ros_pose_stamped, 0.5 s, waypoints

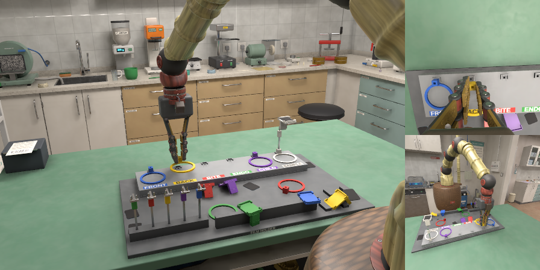R 780 27 80, -1 0 -100, -20 -98 1, 12. Base. Camera -114 394 483, 84 -42 -34, -46 -89 -3
pose: {position: {x: 0.7801, y: 0.0267, z: 0.0795}, orientation: {x: 0.995, y: -0.103, z: -0.007, w: 0.003}}
gripper: {position: 0.0120}
base: {forward: 0.0000, left: 0.0000, turn_left: 0.000}

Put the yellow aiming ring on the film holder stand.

pose: {position: {x: 0.7827, y: 0.0320, z: 0.0657}, orientation: {x: 0.995, y: -0.103, z: -0.004, w: -0.001}}
gripper: {position: 0.0092}
base: {forward: 0.0003, left: 0.0006, turn_left: 0.000}
